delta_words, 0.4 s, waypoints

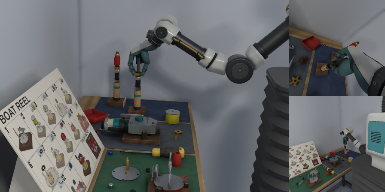R -8 354 1404, 0 100 -1, -89 0 46, 20, tips 15 30 124, 24 65 125, 6 65 125, -10 41 58, -21 40 53. Base. Camera 1334, 1 31 95, 100 -4 0

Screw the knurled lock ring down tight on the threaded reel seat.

R up 1 away 1 cw 52 tipright 1 close 15t501515496i498492498m500490496r500501499l500501498 B500500500
